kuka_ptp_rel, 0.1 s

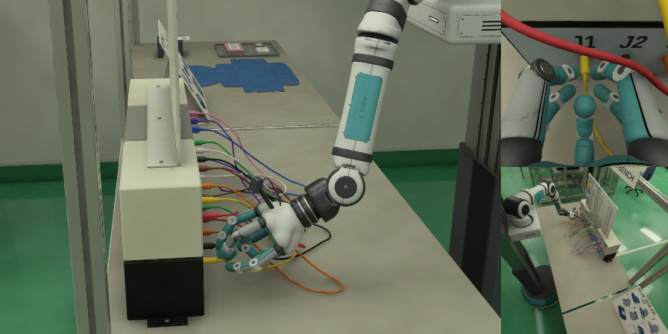R joints -49 90 68 -116 46 -60, 628 413 65, 85 -1 -53, -43 -59 -69, 28, tips 0 -25 147, 24 -8 146, 12 16 146, 13 -17 93, -19 -6 147. Torso joints 970. Base. Camera 755 1674 716, -12 -93 -35, -99 13 0

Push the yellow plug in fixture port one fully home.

PTP_REL {A1 0.36, A2 0.38, A3 -0.81, A4 -0.01, A5 -0.31, A6 -0.45}
GRIP(28.5)
